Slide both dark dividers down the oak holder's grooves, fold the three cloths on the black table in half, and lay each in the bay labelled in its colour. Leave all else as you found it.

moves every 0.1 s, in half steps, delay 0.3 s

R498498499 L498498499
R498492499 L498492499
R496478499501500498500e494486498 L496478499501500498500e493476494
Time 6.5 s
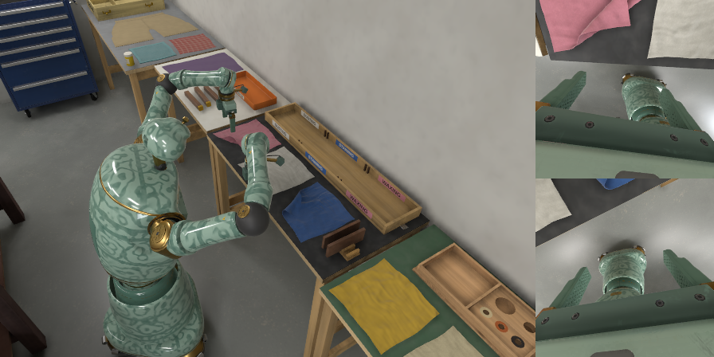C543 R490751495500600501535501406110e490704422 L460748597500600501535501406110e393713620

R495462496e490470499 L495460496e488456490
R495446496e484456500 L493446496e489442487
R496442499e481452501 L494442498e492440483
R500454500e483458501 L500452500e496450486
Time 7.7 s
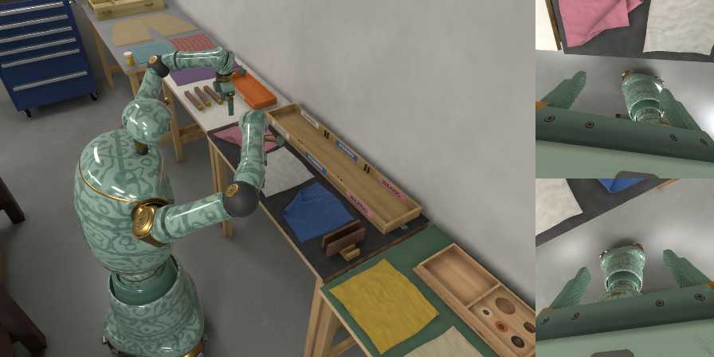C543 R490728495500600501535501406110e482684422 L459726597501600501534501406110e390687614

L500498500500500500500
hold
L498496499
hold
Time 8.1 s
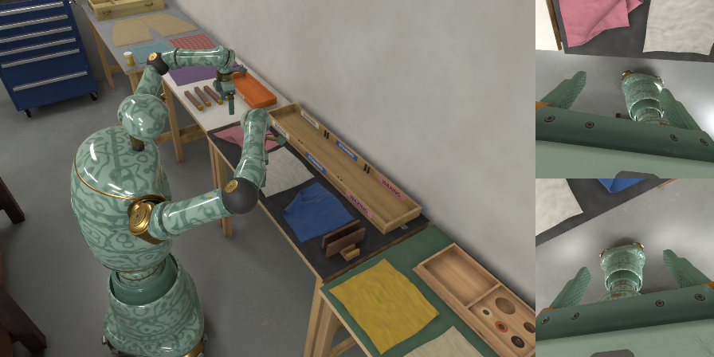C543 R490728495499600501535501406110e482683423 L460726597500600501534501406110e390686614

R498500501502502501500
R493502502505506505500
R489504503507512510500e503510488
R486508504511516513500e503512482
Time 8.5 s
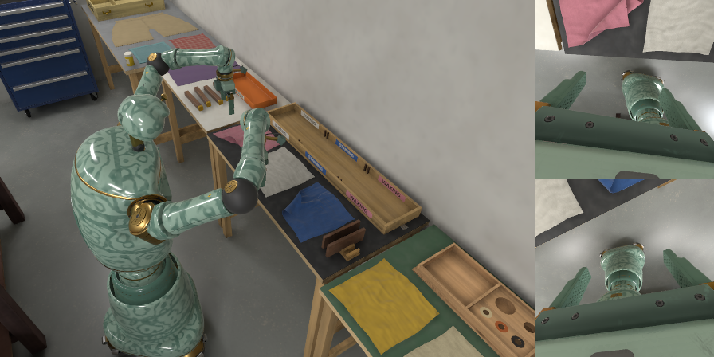C543 R490728495499600501535501406110e482683423 L460726597500600501534501406110e390686614

R486508506514520516500e503514480
R481508509517524521500e505518476
R478506512518530526500e507524475
R475504514518536532500e507530469
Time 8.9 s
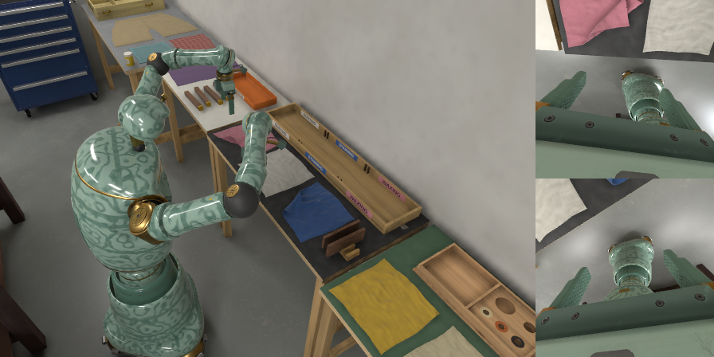C543 R488730496492599507526509404110e483684421 L460726597500600501534501406110e390686614

R473500515520540539500e506534464
R472494517521546543500e503532461
R474486520521552552500e502538457
R476478520519556557500e500540456
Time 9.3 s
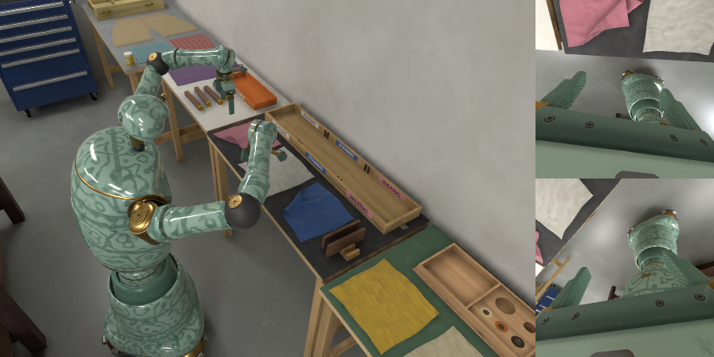C543 R483731499473592526495526404110e484691414 L460726597500600501534501406110e390686614

R481470522519560567500e499544452
R490460520516564575500e493544450
R504450516514566583500e489544449
R518442509512568593500e484546446
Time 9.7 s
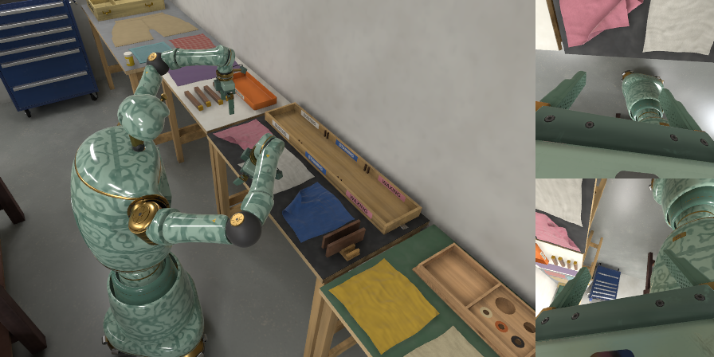C543 R478727503456575549453528416110e485697407 L460725597500600501534501406110e390686614

R534442503511568601500e480548445
R554442494511568611500
R571446483508568619500
R590454469511564625500
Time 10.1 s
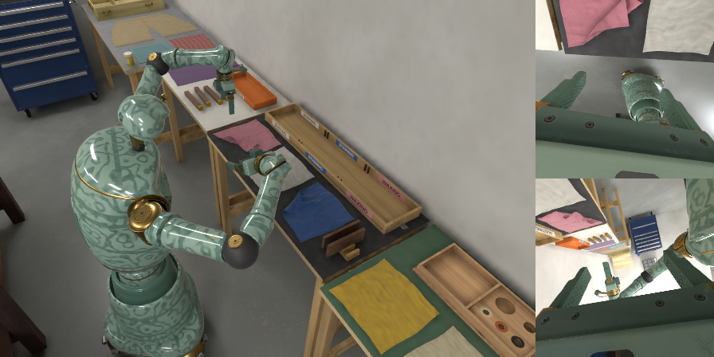C543 R482715506453534581412481456110e481708394 L460725597500600501534500406110e390686614

R605468452513562632500
R615486437516560637500
R622508422521558641500
R620530407527556642500
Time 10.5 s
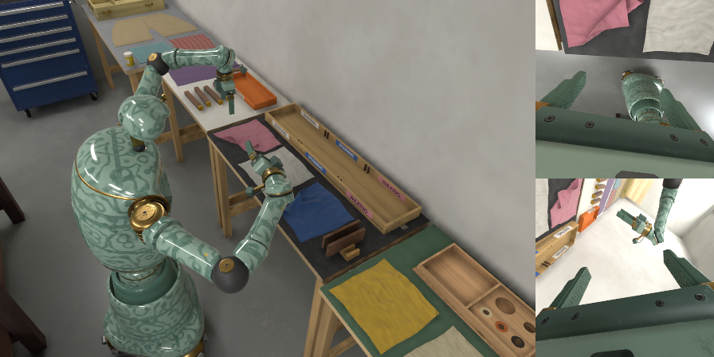C543 R500706500483496599450414488110e474716382 L460725597500600501534501406110e390686614

R613554394531554642500
R599576382536556639500
R582596371539558635500
R559614365542562632500
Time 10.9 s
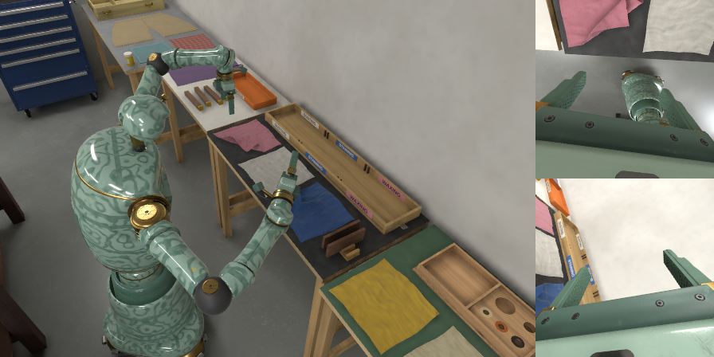C543 R525712481534489593542413474110e463721371 L460725597500600501534501406110e390686614

R534626356543568628500
R509634349541574621500
R482634350533574611500
R458624353519572597500e439474479
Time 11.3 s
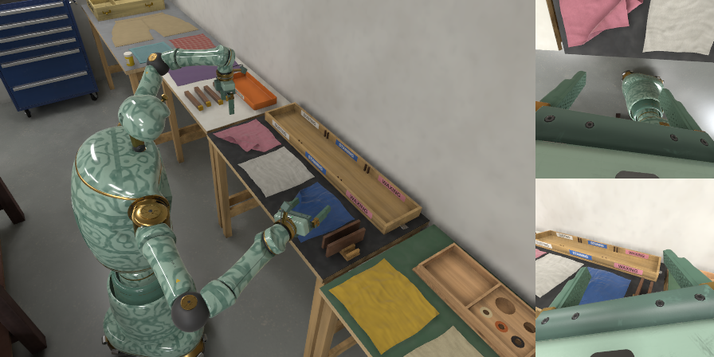C543 R539736453570518569571491430110e449722363 L460725597500600501534501406110e390686614

R441606361504562584500e448468485
R428582370488548571500e455464490
R425562383477530560500e462466494
R427536399470512550500e471460498
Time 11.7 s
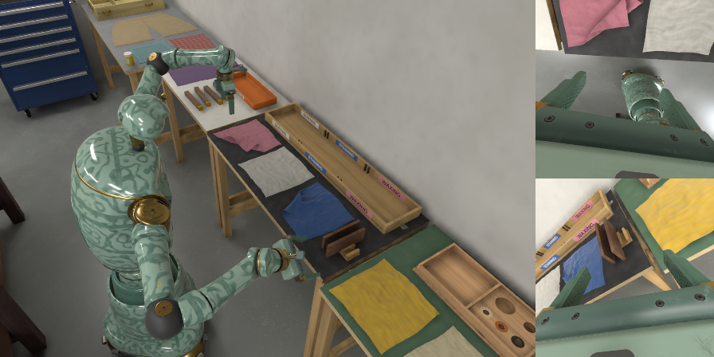C543 R532761422570561538515538409110e436717358 L460725597501600501534500406110e390686614

R427516411467496545500e482456503
R432498425468482541500e488460505
R439486442471472538500e494462507
R446480454476468533500e498464508
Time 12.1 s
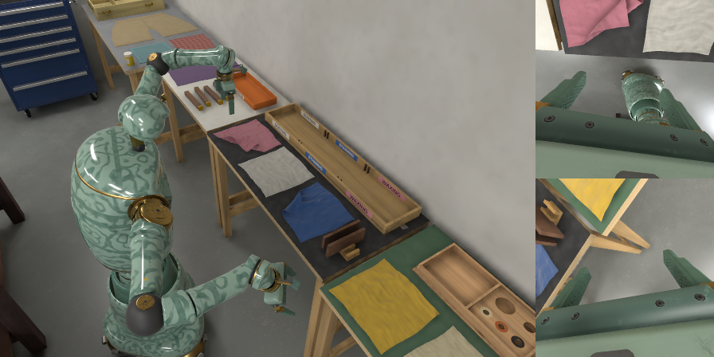C543 R516771400544588515491521403110e429709357 L460725597500600501534501406110e390686614

R452476464479468530500e502466509
R458472472484468527500e504468509
R464474480489470524500e504474507
R471476486493472519500e504480507
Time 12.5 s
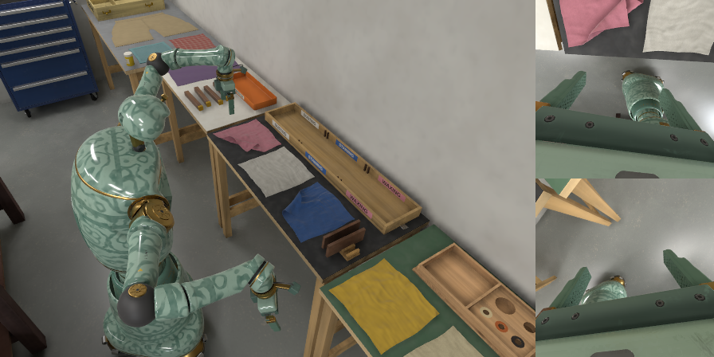C543 R504767390519598505509503400110e428701359 L460725597500600501534501406110e390686614

R475478491496478515500e502484507
R483482493497482512500e505488505
R488488497497488510500e505490504
R492492498498492506500
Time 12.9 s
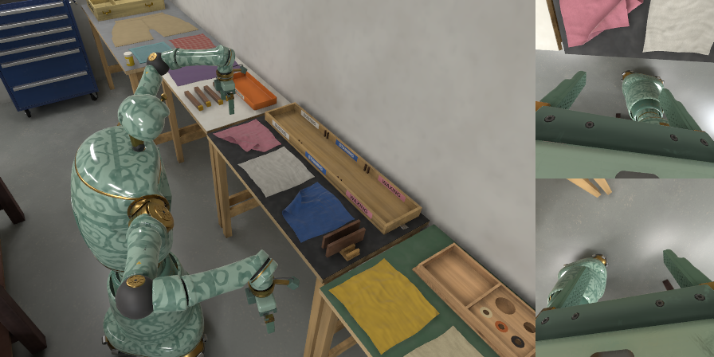C543 R498763386506600501527499404110e428697360 L460725597500600501534501406110e390686614

hold
hold
hold
R500500500500500500460 L497502497500504500460
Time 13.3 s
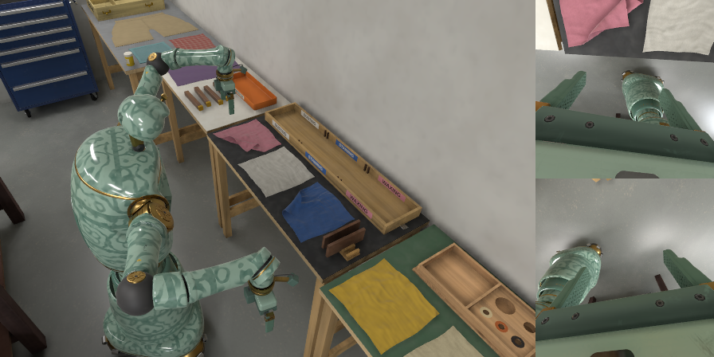C543 R496760386500600500535500406110e429695361 L460725597500600501534501406110e390686614

R500500500500500500460 L496506493500510500460
R498500499500500500460 L496514484500520500460
R498500499500500500460 L494520478500528500476
R500498500500500500460 L492524475500532500500
R500498500 L491526473500536500500
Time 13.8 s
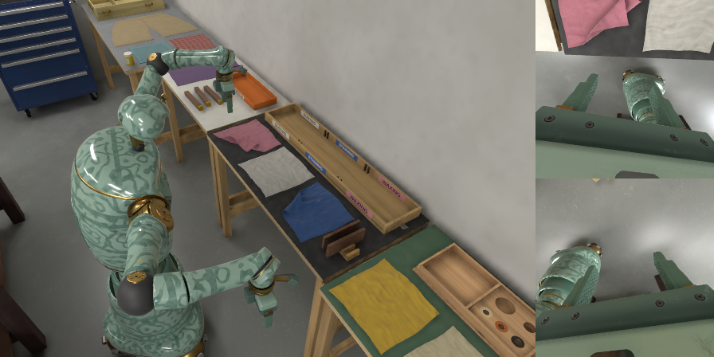C543 R496761386500600500535500406070e429695361 L459726597500600501531501405070e390687614

L492528471500538500500
L492528471500538500500
L492528471500538500500
L490528470500538500500
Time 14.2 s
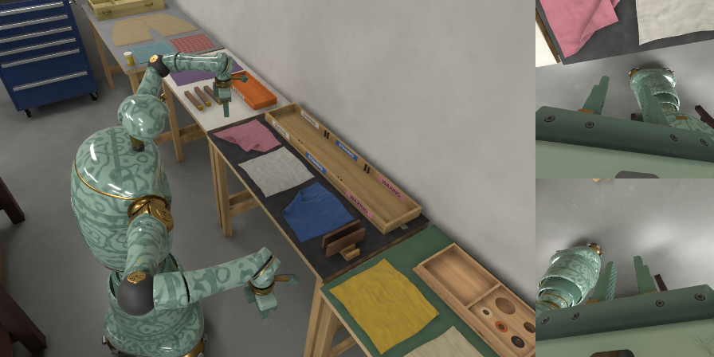C543 R496760386500600500535500406028e429695361 L458732591500600501505501400046e390691616

L490528470500538500500
L492528471499538502500
L492528471498536501500
L492526471498536499500
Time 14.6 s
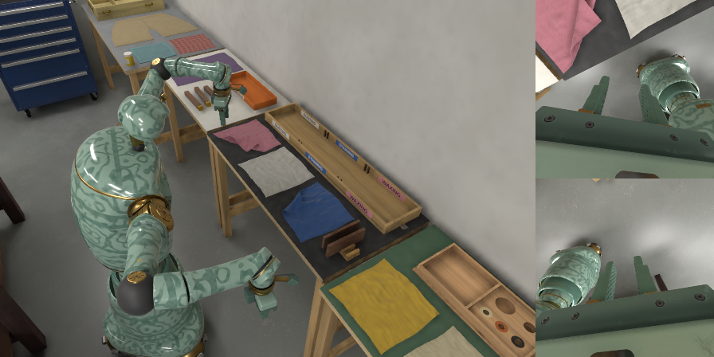C543 R496760386500600500535500406028e429695361 L456738585501600501478501403046e392695617

L492526471500538500500
L492528471500538500500
L492528471500538500500
L492528471500538500500
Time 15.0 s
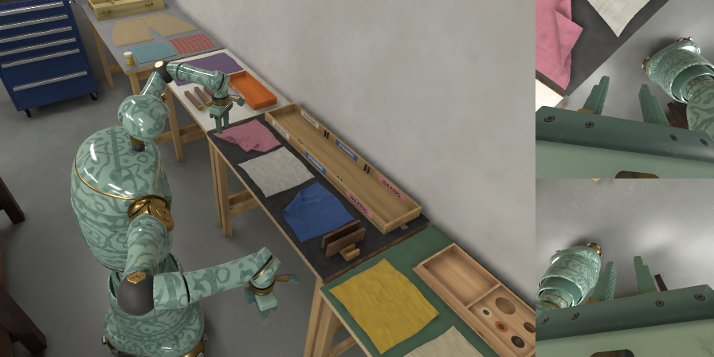C543 R496760386500600500535500406028e429695361 L455744578500600500452501412046e394698618

L490528470500538500500
L492528471500538500500
L492528471500538500500
L492526471498536499500
